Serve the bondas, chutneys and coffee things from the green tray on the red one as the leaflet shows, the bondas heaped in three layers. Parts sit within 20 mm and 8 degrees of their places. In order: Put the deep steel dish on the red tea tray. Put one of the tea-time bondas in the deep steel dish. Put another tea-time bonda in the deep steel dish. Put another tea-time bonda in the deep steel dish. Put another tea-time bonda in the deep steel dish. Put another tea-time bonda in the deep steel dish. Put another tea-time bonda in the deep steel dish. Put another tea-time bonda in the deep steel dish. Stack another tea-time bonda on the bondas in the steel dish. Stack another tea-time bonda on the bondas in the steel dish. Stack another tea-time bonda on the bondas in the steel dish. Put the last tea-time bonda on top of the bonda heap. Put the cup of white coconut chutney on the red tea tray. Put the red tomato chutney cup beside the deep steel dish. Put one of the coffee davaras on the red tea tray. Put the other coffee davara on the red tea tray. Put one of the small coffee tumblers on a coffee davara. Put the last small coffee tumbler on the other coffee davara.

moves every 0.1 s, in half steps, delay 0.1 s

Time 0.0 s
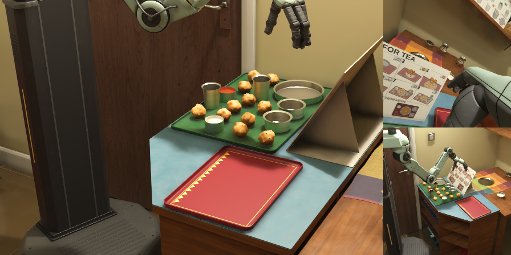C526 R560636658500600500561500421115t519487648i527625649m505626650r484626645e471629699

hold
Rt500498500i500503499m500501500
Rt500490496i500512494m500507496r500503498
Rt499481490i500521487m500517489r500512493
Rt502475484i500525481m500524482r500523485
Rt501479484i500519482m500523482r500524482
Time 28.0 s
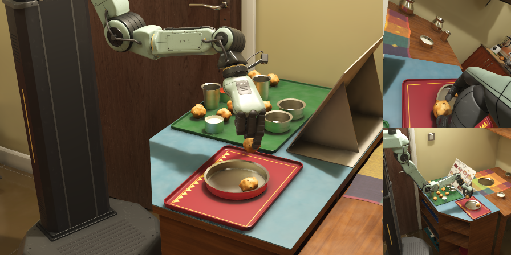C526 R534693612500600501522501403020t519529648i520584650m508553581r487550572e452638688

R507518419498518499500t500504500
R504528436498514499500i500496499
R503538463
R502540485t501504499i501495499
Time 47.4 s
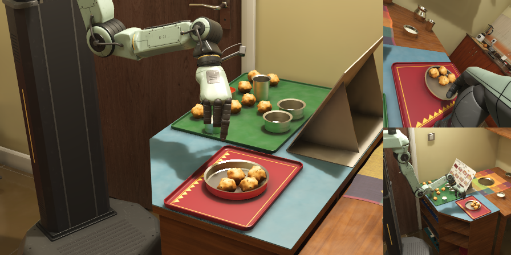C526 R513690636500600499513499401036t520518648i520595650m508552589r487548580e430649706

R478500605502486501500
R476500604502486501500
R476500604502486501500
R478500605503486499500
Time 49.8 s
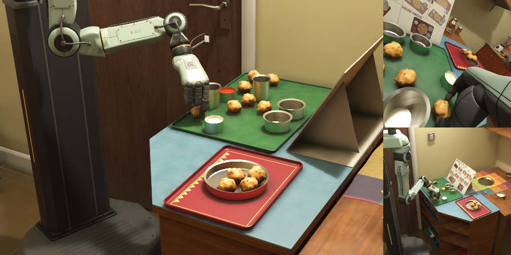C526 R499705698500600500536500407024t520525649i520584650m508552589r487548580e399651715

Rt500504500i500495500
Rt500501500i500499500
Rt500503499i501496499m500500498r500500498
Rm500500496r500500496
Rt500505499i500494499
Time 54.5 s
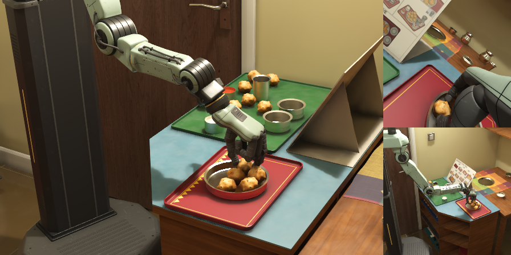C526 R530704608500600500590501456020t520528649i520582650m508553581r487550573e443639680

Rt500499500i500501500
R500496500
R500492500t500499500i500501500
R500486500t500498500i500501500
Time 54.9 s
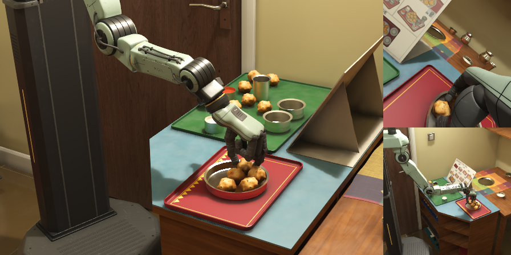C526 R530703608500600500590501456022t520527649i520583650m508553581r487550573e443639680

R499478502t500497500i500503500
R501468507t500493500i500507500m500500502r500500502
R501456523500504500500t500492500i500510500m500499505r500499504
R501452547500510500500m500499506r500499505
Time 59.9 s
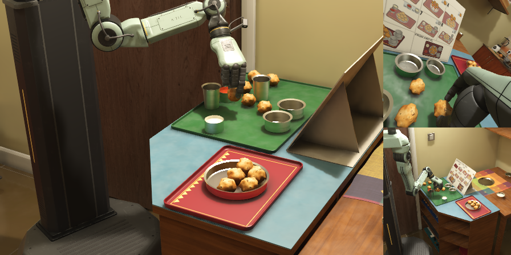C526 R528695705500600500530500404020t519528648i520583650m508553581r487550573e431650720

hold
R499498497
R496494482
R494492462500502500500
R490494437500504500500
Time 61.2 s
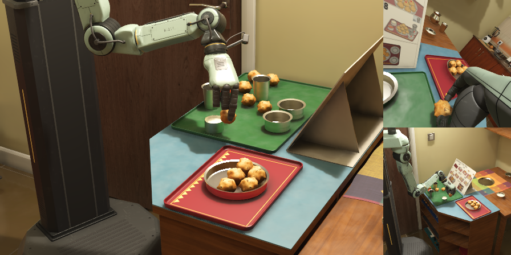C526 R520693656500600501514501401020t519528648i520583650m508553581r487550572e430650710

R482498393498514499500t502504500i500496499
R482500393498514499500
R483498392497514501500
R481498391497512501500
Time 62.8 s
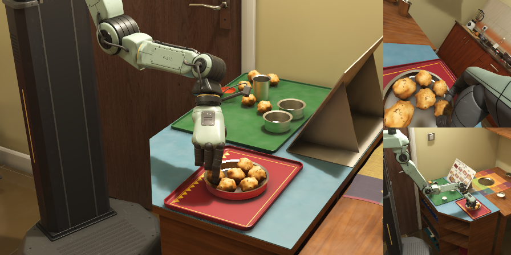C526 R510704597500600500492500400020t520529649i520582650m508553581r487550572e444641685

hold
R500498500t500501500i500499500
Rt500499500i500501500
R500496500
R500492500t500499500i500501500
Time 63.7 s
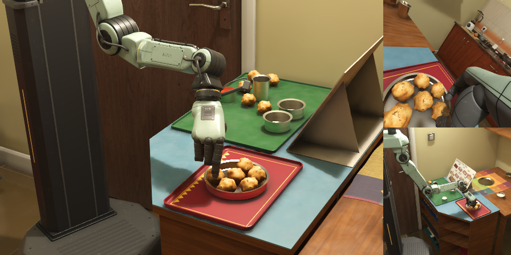C526 R510699598501600500492500400026t519525649i520587650m508552583r487549574e443641686

R514452553502486501500i500507500m500500505r500499504
R519464577500480500500i500504500m500501504r500500503
R523482593500476500500
R526492602502472501500
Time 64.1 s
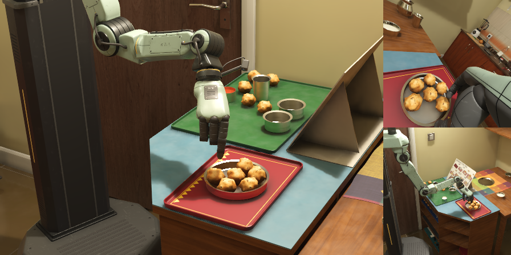C526 R514691614501600500507500400036t519518649i520594650m508553589r487548579e439645695

R527498602502468501500m500500501r500500501
R526502602502466501500
R526502602502466501500
R526500602501466498500
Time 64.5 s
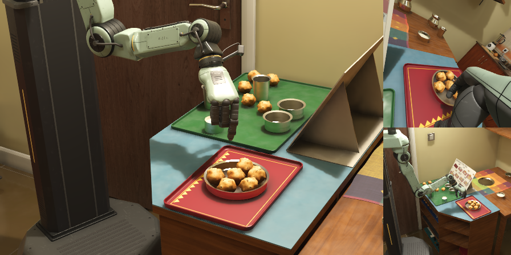C526 R520690639500600499534500406037t520518649i519594650m508553590r487548580e432649704

R527500602503464499500
R527500600502462501500
R526500597503462499500
R525500599503464499500
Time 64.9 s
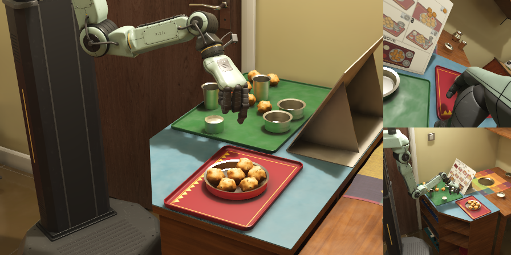C526 R525690658500600500556500417037t520518649i519594650m508553590r487548580e425650710

R527500600503464499500
R526500602503464499500
R527500602503464499500
R527500602500466500500
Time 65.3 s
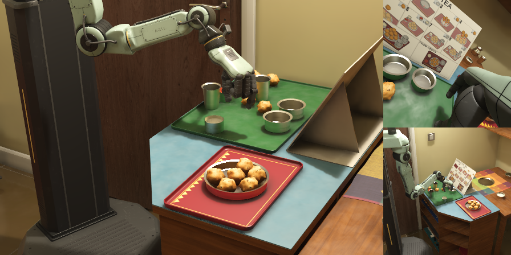C526 R531690681500600500576500435037t520518649i519594650m508553590r487548580e422651714

R526500602502466501500
R526500602503468499500
R526500602503472499500
R526504597503476499500
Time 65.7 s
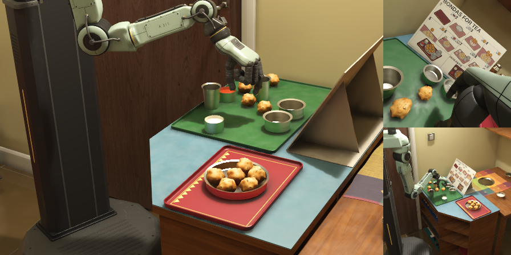C526 R536690703500600499589500455037t520518649i519594650m508553590r487548580e423651716

R524508589503480499500
R517514567503486499500
R511518541
R505512519
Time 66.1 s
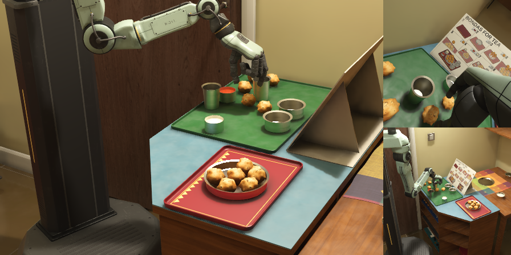C526 R540692718500600500593500465037t520518649i519594650m508553590r487548580e426651718

hold
R498502499500500500500
hold
R500504500t500502500i500498500
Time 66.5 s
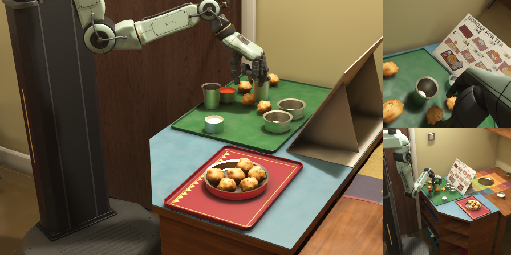C526 R540693719500600500594500465037t520518649i519594650m508553590r487548580e426651718

R500526500t500505500i500495500
R500548500t500505500
R498554499t500504500i500495500
R498546499t500504500i500495500
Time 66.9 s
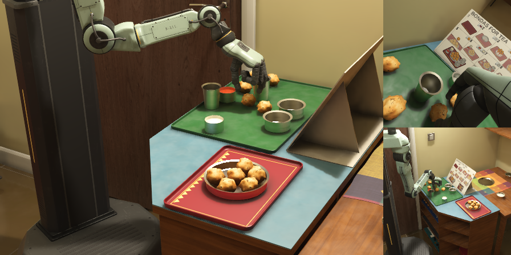C526 R540702719499600500594501465030t520522649i520590650m508553590r487548580e425651718

R500526500t500504500i500495500
Rt500504500i500495500
Rt500504500i500495500
Rt500504500i501495500
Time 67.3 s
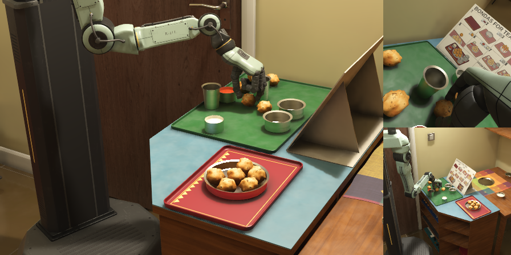C526 R540705719500600500594500465023t520526649i520584650m508553590r487548580e425651718

R500500500t500502499i500497499
Rt500504499i500496499m500500497r500500497
Rm500499496r500500496
Rt500506499i500495499
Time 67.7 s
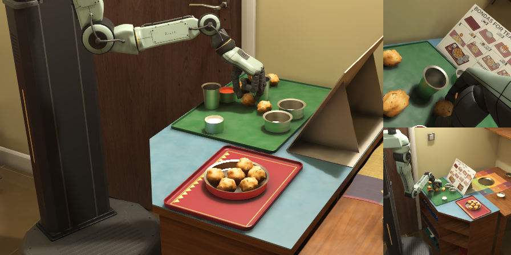C526 R540705719500600500594500465022t520526649i520583650m508553587r487549577e425651718

Ri501495499m500500496r500500496
R500498500m500500496
R500492500r500501497
R500484500
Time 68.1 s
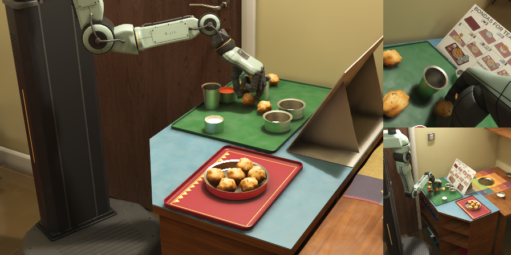C526 R540704719500600500594500465021t520527648i520583650m508552583r487549573e425651718

R500474500m500501499
R500466500
R500462500
R500464500
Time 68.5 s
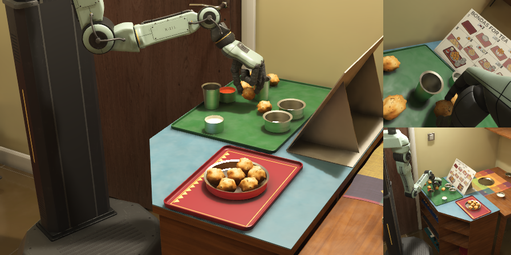C526 R540697719500600500593500465021t520528648i520583650m508553582r487550572e425651718

R500478500
R500492500
hold
hold
R495496484500498500500
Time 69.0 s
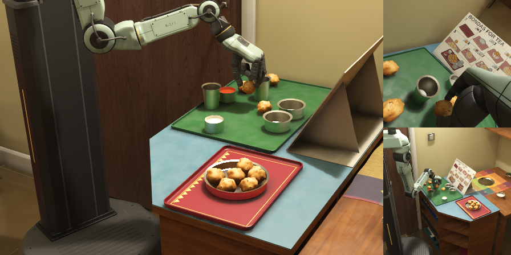C526 R540694719500600500594500465021t520528648i520583650m508553582r487550572e426651718

R492492466500496500500
R487492442500492500500
R483494424500488500500
R481498411500484500500
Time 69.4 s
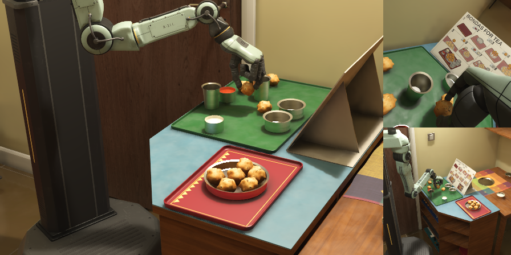C526 R538693709500600500595500469020t520528648i520582650m508553582r487550572e423651716

R480498401500480500500
R477500398500478500500
R479500399500476500500
R478500400497476501500
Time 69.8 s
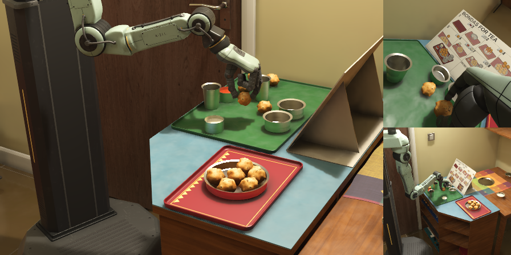C526 R533693687500600501599500485020t520528648i520582650m508553582r487550572e423651712

R478498400497476501500
R478498400500474500500
R479498399500472500500
R479498399499474502500t501504500
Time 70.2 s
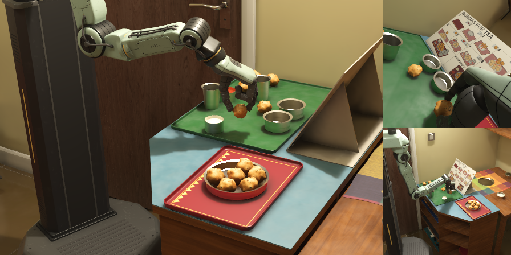C526 R529693665500600501600500505020t520528648i520582650m508553582r487550572e428649703

R479500399499474502500
R479500399499474502500
R478498400499474502500
R478498400499476502500
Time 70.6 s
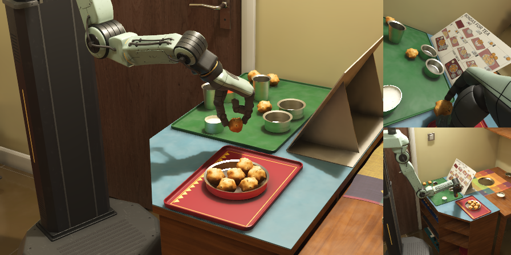C526 R524693642500600500597500525020t520528649i520582650m508553582r487550572e437644688

R478498400500478500500
R480502401500480500500
R479508406497482501500
R482518421497486501500
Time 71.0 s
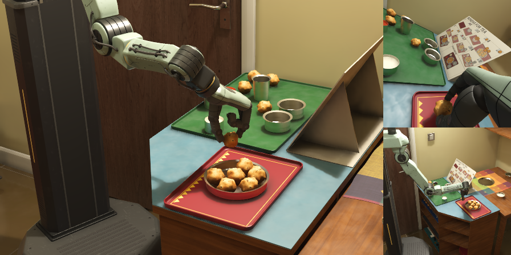C526 R519693620500600501591500541020t520529649i520582650m508553582r487550572e443634669

R486528439499490502500
R492536466
R497538485
R500532496498500499500
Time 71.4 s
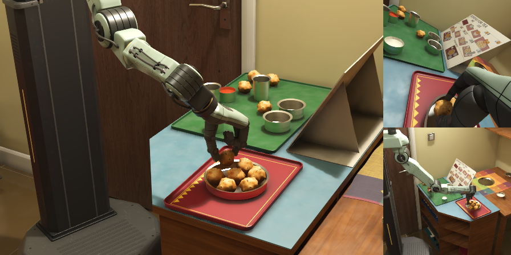C526 R517701609499600501588500547020t520529649i520582650m508553582r487550572e446626660

R500522500
R499512502
hold
hold
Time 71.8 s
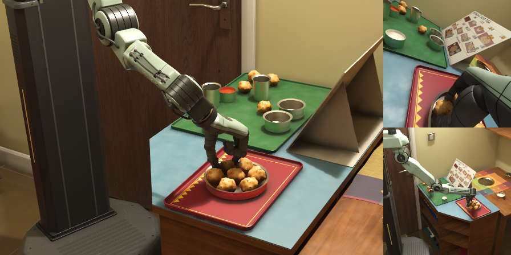C526 R517704609500600500588500547020t520529649i520582650m508553582r487550572e447626659

R500500500t500503500i500497500
R500498500t500501500i500499500
R500496500t500499500i500501500
R500496500
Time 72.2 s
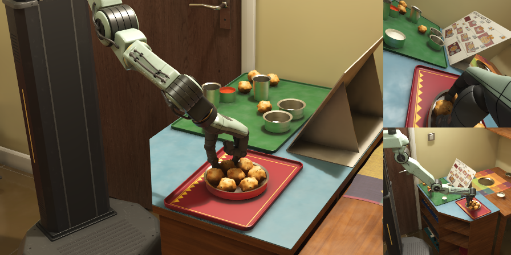C526 R517704609500600500588500547020t520528649i520583650m508553582r487550572e447626659

R500492500t500499500i500501500
R500488500t500499500i500501500
R499478502t500496500i500503500
R502466505t500493500i500507500m500500502r500499502
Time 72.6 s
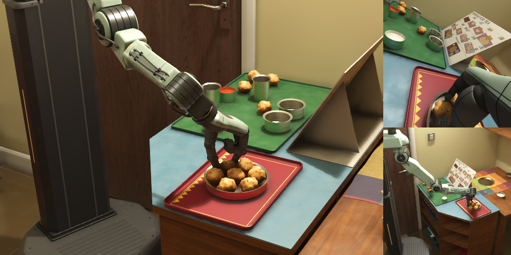C526 R517702609500600500588500547022t520527649i520584650m508553582r487550572e446627660

R510456524t500491500i500509500m500499505r500499505
R518452549i499507500m500499506r500499506
R527464575i499504500m500500505
R534480590502502501500t499499500
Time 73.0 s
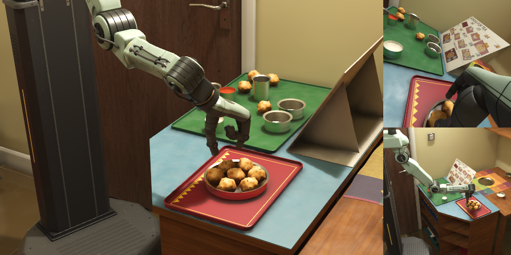C526 R519692616500600499588500547035t520518649i520593650m508552587r487548578e445633669

R537494598502504501500m500500502r500500501
R537498598
R535500597501502498500
R535500597501502498500
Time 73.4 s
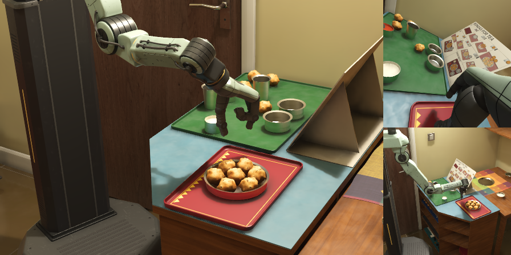C526 R527690638499600499589501545036t519518649i519594650m508552589r487548579e443640683

R535500597503504499500
R536498596
R536500596500502500500
R536498596500502500500
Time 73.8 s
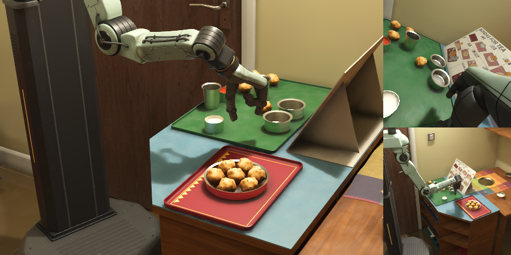C526 R535690659500600500590501543036t519518649i519594650m508552590r487548579e442644694

R535498597501504498500
R535498597
R536500596501502498500
R537500594
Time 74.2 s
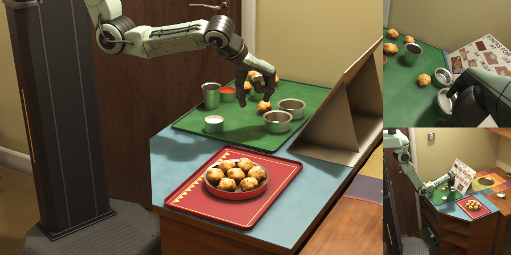C526 R543690681500600500591501541036t519518649i519594650m508552590r487548579e441646702

R533504592502502501500
R529506583
R521512560
R513518537
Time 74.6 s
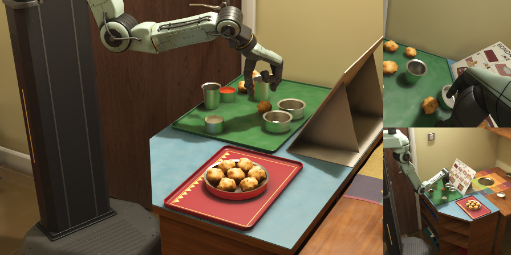C526 R550691700499600500592501540036t519518649i519594650m508552590r487548579e443646707

R506512517
R501504503501500498500
hold
hold
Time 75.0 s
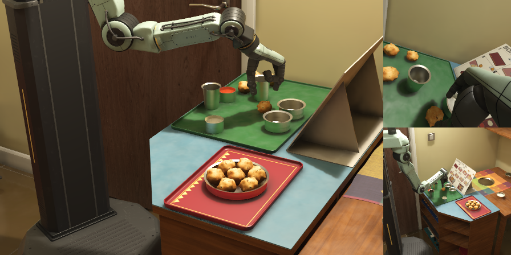C526 R551693704499600500592501540036t519518649i519594650m508552590r487548579e443646708

R500526500t500502500i500498500
R500550500t500505500i500495500
R497556501
R498546499t500505500i500495500
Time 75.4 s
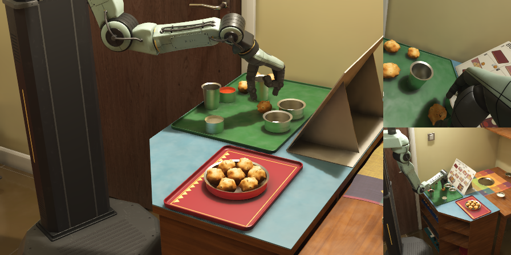C526 R551700704499600500592501540032t519521649i519591650m508552590r487548579e443646708

R500526500t500504500i500495500
R500506500t500504500i500495500
Rt500504500i500495500
Rt500505500i500495500
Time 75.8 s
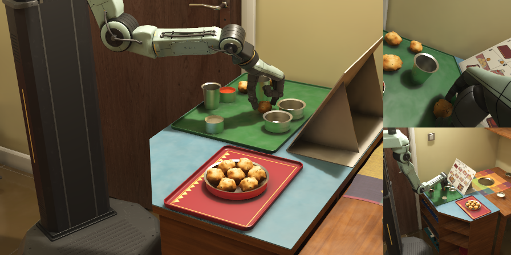C526 R551705704499600500592500540025t519525649i519586650m508552589r487548579e442646708

Rt500501500i500499500
Rt501504499i501496499m500500498r500500499
Rm500500496r500500497
Rt501506499i501494499r500500496
Rt500506499m500500496
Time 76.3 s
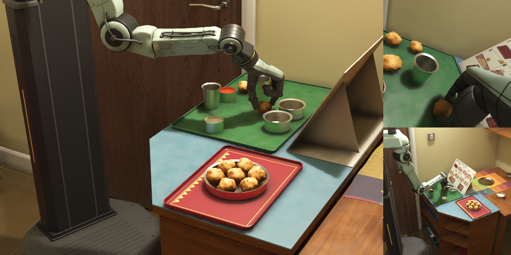C526 R551705704500600500592500540022t520527649i520584650m508552586r487548576e442646708

R500498500m500500496r500501497
R500492500
R500484500
R500474500m500501499r500501498
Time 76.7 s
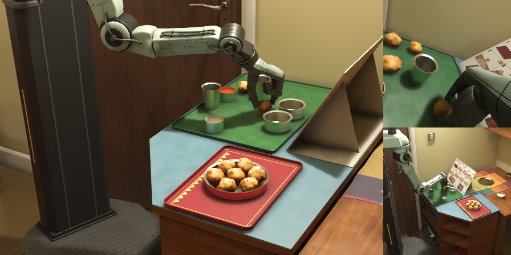C526 R551703704500600500592500540021t519527649i520584650m508552582r487549574e442646708

R500466500
R500462500
R500464500
R500478500
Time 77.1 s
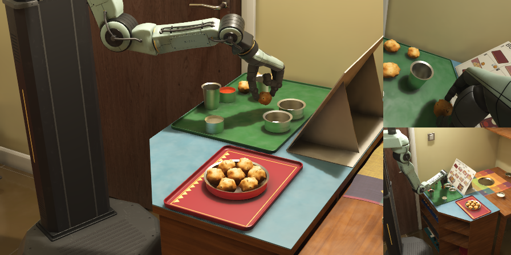C526 R551695704500600500592500540021t519528649i520583650m508553582r487550572e442646708

R500492500
hold
hold
R495494484500502500500
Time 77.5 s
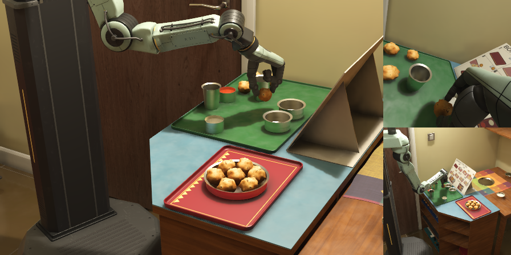C526 R551694704500600500592500540021t519528649i520583650m508553582r487550572e443646708

R491490463
R486488439500504500500
R480490420500506500500
R476490408500506500500
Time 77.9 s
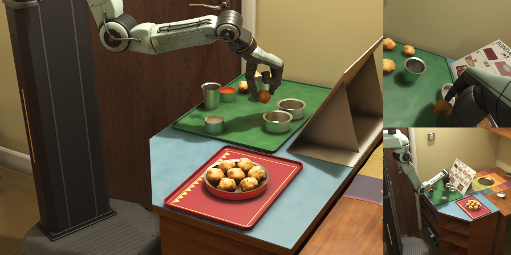C526 R548692689500600500593500536021t519528649i520583650m508553582r487550572e442646704

R475490401500506500500
R474492398500508500500
R474492396499510502500
R474492396499510502500
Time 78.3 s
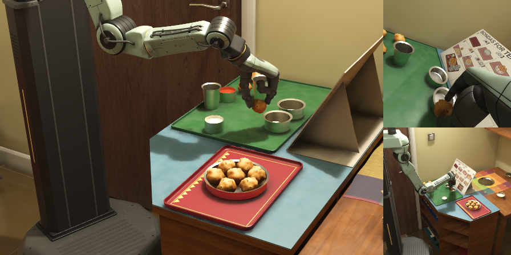C526 R542690666500600501595500530021t519528649i520583650m508553581r487550572e442645697

R475492397499510502500
R474492398499510502500
R474490398498510499500
R474490398498510499500
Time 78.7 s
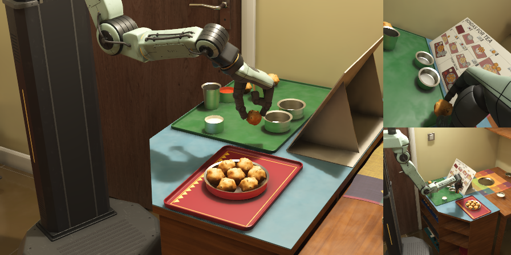C526 R537688645500600501597499524021t519528649i520583650m508553581r487550572e443642688

R473492398499510502500t502504499
R475490397499510502500
R475490397497512501500
R474490398497510501500
